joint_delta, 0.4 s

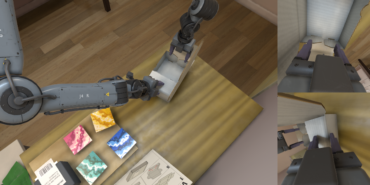R joints 47 47 -104 95 -7 -7 121, 393 -111 86, 26 61 -75, 0 -78 -63, 41. L joints 55 25 -97 83 -62 -27 53, 391 106 78, -1 -4 -100, -100 0 1, 74. Torso joints 786. Base. Camera 525 -438 814, -25 33 -91, 84 53 -4

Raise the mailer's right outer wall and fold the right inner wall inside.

R500500500499499500499500 L495493496480505508489501 T499 B500500500
